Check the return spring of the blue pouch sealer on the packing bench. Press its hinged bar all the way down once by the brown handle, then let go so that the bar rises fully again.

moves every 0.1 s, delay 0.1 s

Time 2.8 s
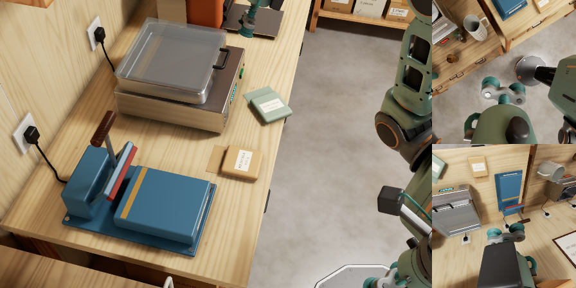C551 R517642437469593482493479402040e588595403 L557642304479596517586509550040e638603276

hold
R498501499500502500500
R496502498499505500500
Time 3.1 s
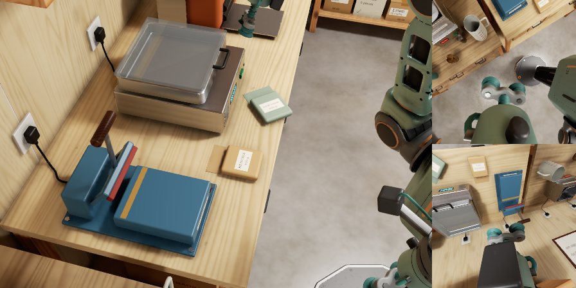C551 R517642437469593482493479402040e588595403 L557642304479596517586509550040e638603276

R491503496498512499500
R484505494496519499500
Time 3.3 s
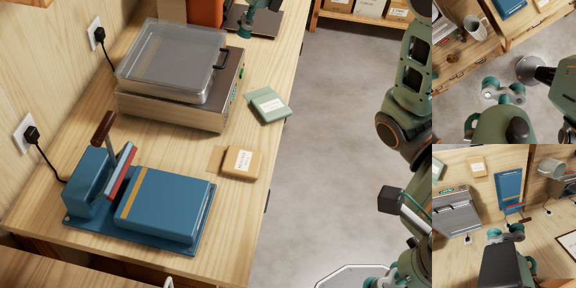C551 R515643436468593483488478403040e588595402 L557642304479596517586509550040e638603276

R477508492494526500500
R472511490493533500500
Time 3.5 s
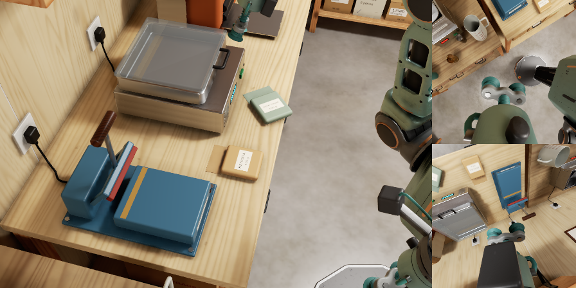C551 R511644435467593485472475407040e586596400 L557642304479596517586509550040e638603276

R468512489491537500500e479508480
R466513487490539500500e478509481
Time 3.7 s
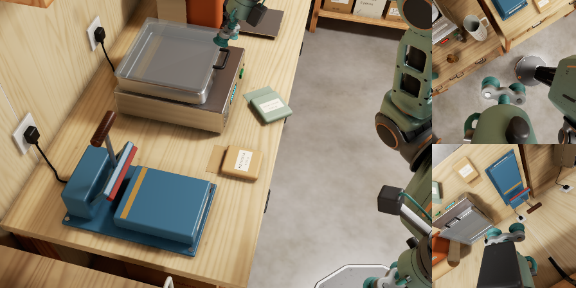C551 R505646433464592489449470419040e584597397 L557642304479596517586510550040e638603276

R465513487489540501500e483508485
R466513487488540502500e486507489
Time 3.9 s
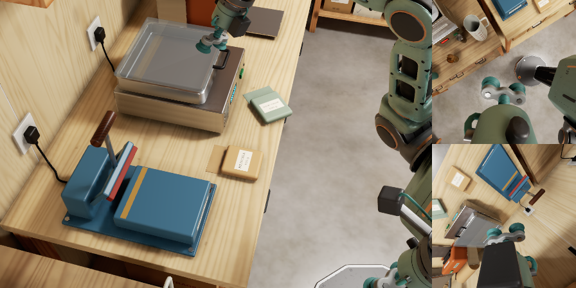C551 R497649430461592493428465440040e579599393 L557642304479596517586509550040e638603276

R467512488487540503500
R466512488486539504500
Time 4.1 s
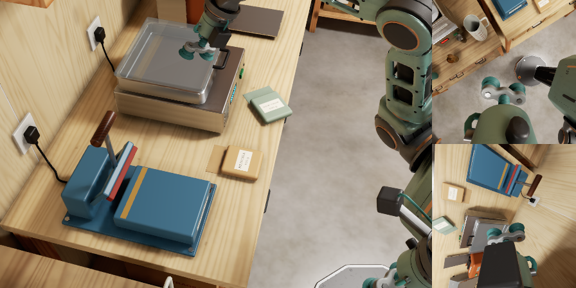C551 R492652428459591496417461460040e576600391 L557642304479596517586509550040e638603276

R465513487485539504500
R465513487485539504500
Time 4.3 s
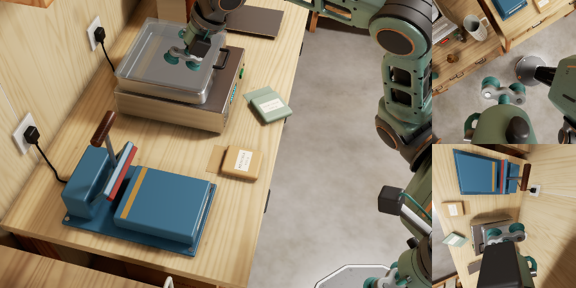C551 R482655424456590500410456498040e572602390 L557642304479596517586510550040e638603276

R465513487484538505500
R466513487483538506500
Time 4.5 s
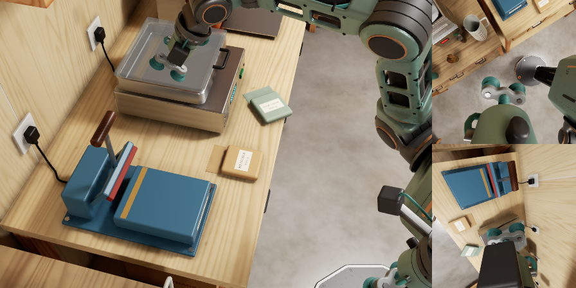C551 R475658422454589503416455529040e569603390 L557642304479596517586510550040e638603276

R467513488483538506500
R466512488483537506500
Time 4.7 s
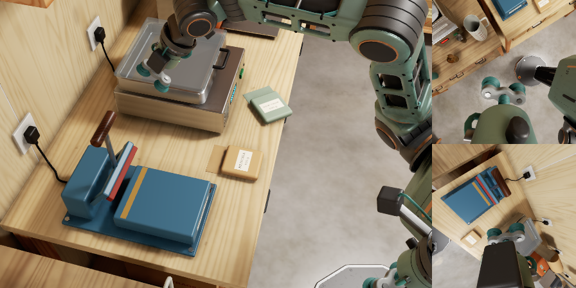C551 R467661419451587506430457557040e565605390 L557642304479596517586509550040e638603276

R466513488482537507500
R466513488481537507500
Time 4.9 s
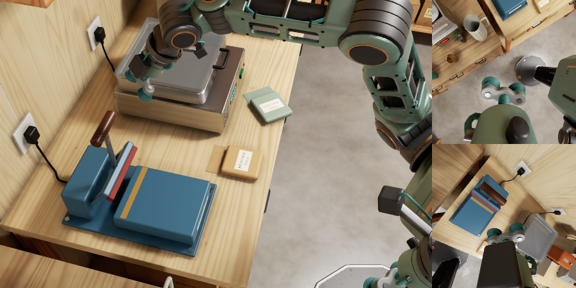C551 R460663416450586509450463579040e561607390 L557642304479596517586510550040e638603276

R466512488481536507500
R467512488481534507500
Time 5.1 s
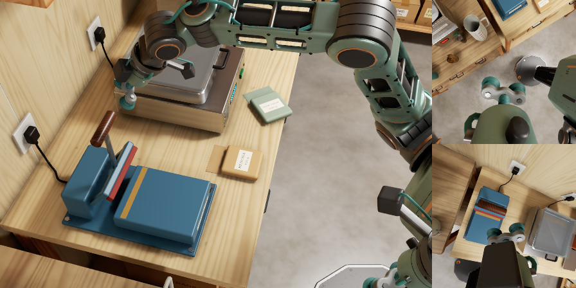C551 R452666413449585511476473593040e557609392 L557642304479596517586510550040e638603276

R472511490483530507500
R477509492486525506500
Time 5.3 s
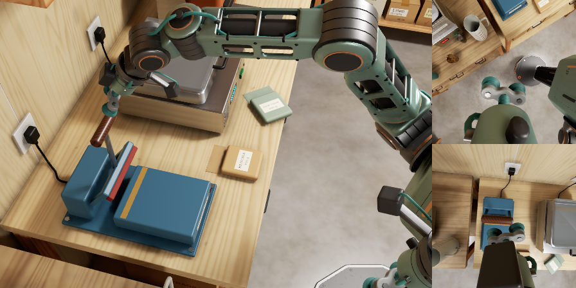C551 R445669411447584513501486599040e551613393 L557642304479596517586510550040e638603276

R484506494490518504500
R490503496494511503500
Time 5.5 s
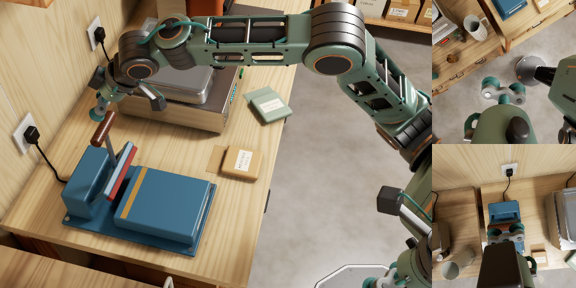C551 R441671409447583514519495598040e548615394 L557642304479596517586509550040e638603276

R495501498497505502500
hold
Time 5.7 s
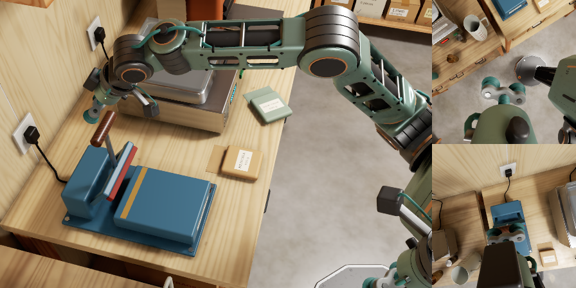C551 R439672408446583515525499597040e546617394 L557642304479596517586509550040e638603276

hold
R500501500500500500500
R496505501
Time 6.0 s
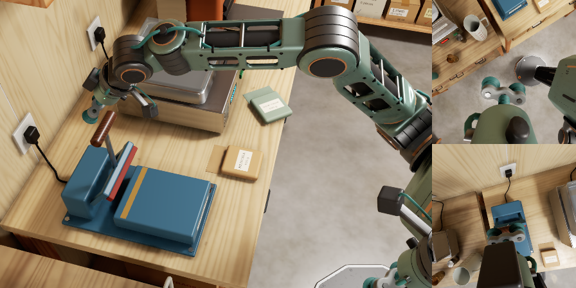C551 R439672408446583514526500597040e545617395 L557642304479596517586509550040e638603276

R491512501
R487520503
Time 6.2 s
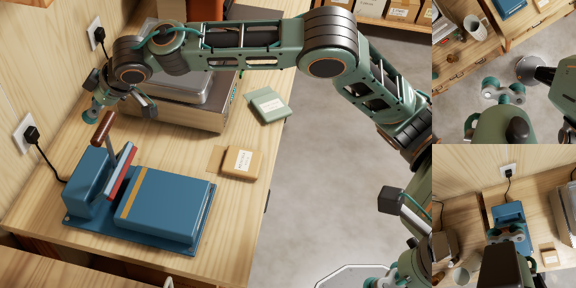C551 R438672409446583515526500597040e545618395 L557642304479596517586509550040e638603276

R485525504
R490526503
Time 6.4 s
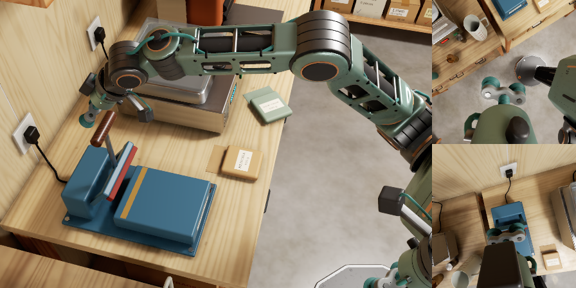C551 R435676409446583515526500597040e542621395 L557642304479596517586510550040e638603276

R498523501
R509516498
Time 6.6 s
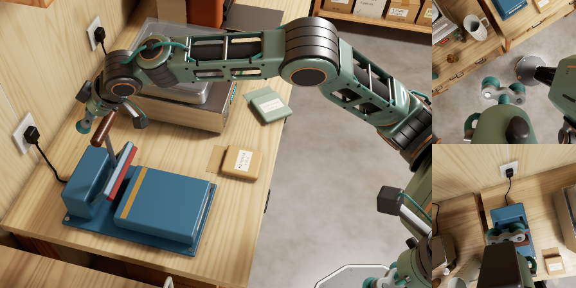C551 R432682410446583514526500597040e538624396 L557642304479596517586509550040e638603276

R519511494500500501500
R527509492
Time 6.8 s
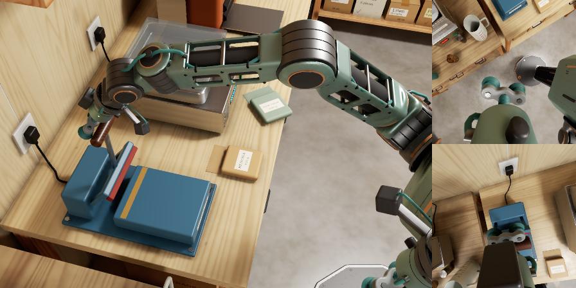C551 R434687409446583514526500597040e539624395 L557642304479596517586509550040e638603276

R533513490500500501500
R538518489
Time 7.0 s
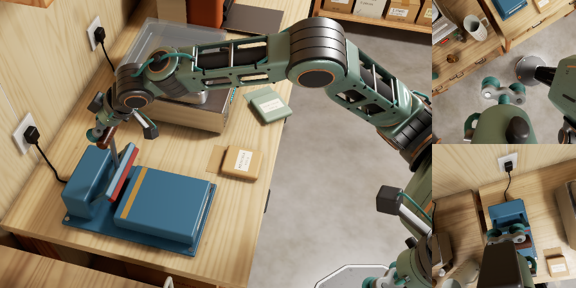C551 R439688408445582514526500597040e542621392 L557642304479596517586509550040e638603276

R541523488501500501500
R541529487501500501500
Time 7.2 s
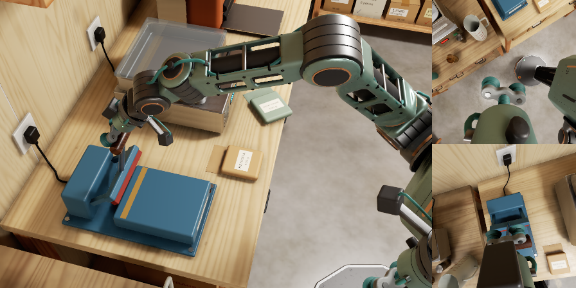C551 R446691406444582514526501597040e547617389 L557642304479596517586509550040e638603276

R539534487
R536537489500500501500
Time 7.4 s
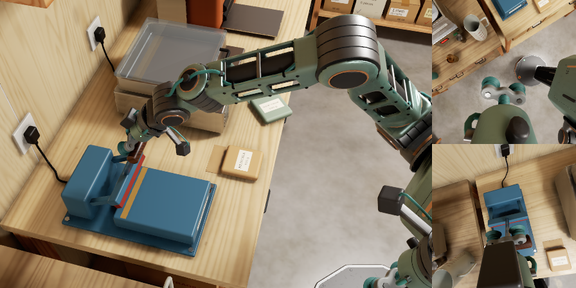C551 R455696404443581515526500597040e552615385 L557642304479596517586509550040e638603276

R532540490
R527538491501500501500
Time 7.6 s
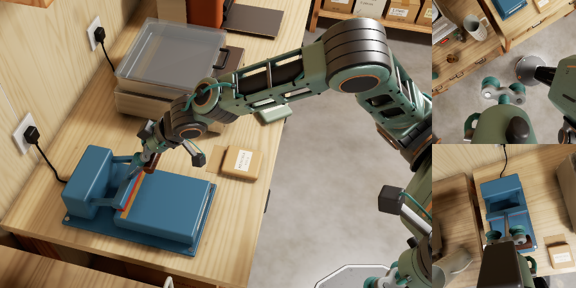C551 R462703402442580515526500597040e554614382 L557642304479596517586509550040e638603276

R521534493
R515529495
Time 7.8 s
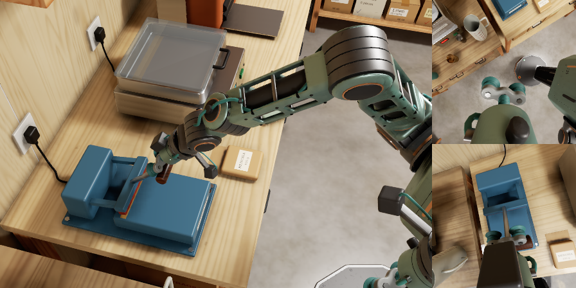C551 R468711400441579515526500597040e554616379 L557642304479596517586509550040e638603276

R511524496500500500500
R508520497
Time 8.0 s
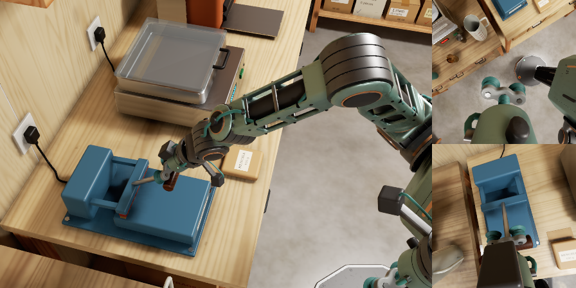C551 R471716400441579516526500597040e553617377 L557642304479596517586509550040e638603276

R507517497
R506515498500500500500
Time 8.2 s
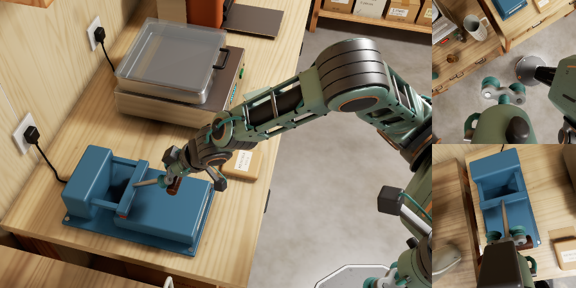C551 R472719399441579516526500597040e552619376 L557642304479596517586509550040e638603276

R505514498
R505511498
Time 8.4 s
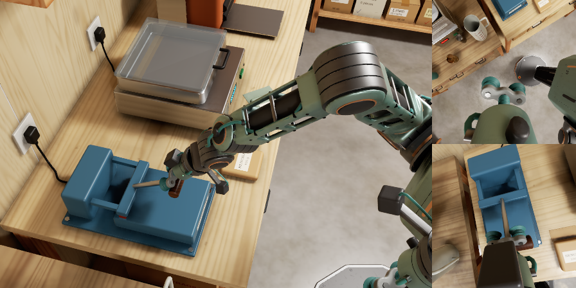C551 R473721399440579515526500597040e551620375 L557642304479596517586510550040e638603276

hold
hold
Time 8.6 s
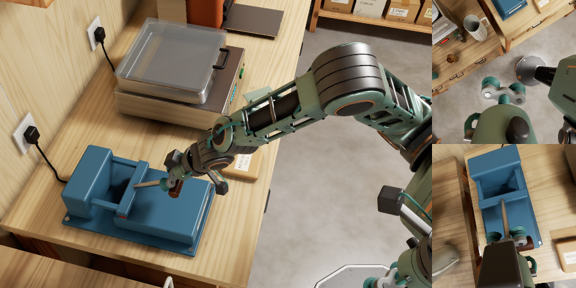C551 R473722399440579515525500597040e551620375 L557642304479596517586510550040e638603276

R503502499
R499493500
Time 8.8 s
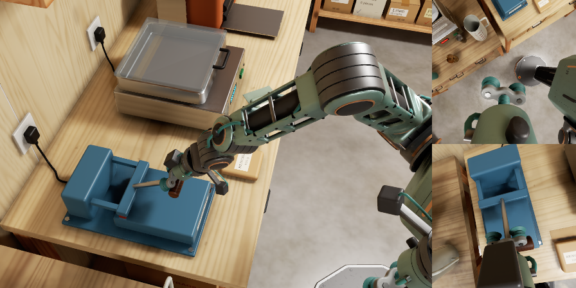C551 R473722399440579515525500597040e551620375 L557642304479596517586509550040e638603276

R491478502500500500500
R484467504500500499500
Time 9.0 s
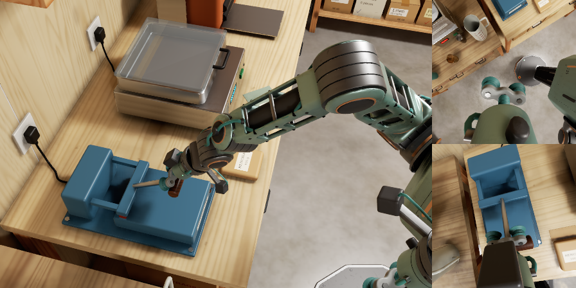C551 R473721399441580515526500597040e552619376 L557642304479596517586509550040e638603276

R477463506
R472462507500500499500
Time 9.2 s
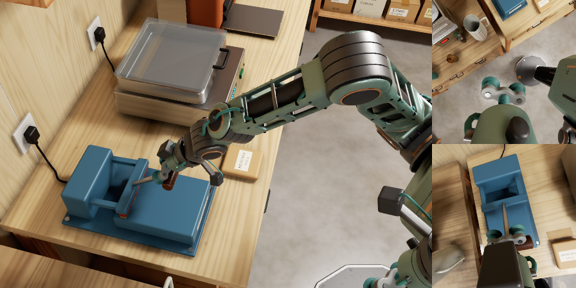C551 R469712400442580515525500597040e553616379 L557642304479596517586509550040e638603276

R467464509500500498500
R464467510500500498500
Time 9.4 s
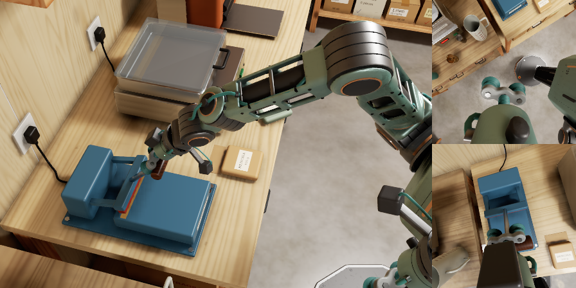C551 R462704402443580515525500597040e554614382 L557642304479596517586509550040e638603276

R463472510
R464477510499500499500
